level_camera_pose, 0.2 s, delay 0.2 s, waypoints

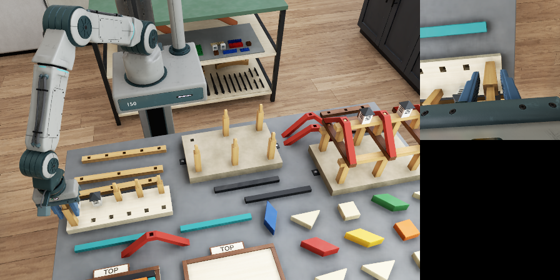R -441 881 558, 0 100 0, -98 0 -19, 34. Base. Camera 1816, -3 73 69, 100 4 0
R390720390500600500402500481034 B500500500

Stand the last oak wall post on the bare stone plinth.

R390722390500600500402500481034
